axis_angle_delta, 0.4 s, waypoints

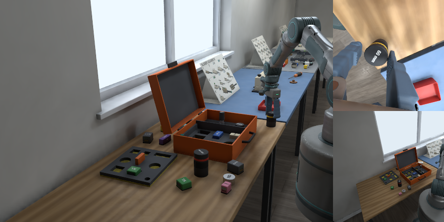R 486 -512 63, 1 0 -100, 80 -60 0, 63. Base. Camera -122 1194 685, 58 -75 -32, -80 -60 -3

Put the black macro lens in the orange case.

position: 0.0 0.1 -0.3; rotation: -0.66 -0.75 0.03 0.1; gripper: 2.3
